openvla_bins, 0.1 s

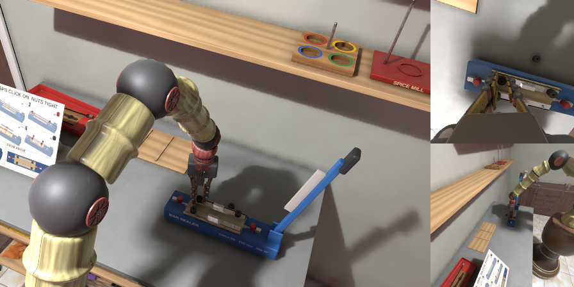R -52 178 1252, -9 73 68, 99 10 3, 19. Base. Camera 1081, 9 -73 -68

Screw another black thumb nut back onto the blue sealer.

128 128 128 124 161 159 18 128 128 128
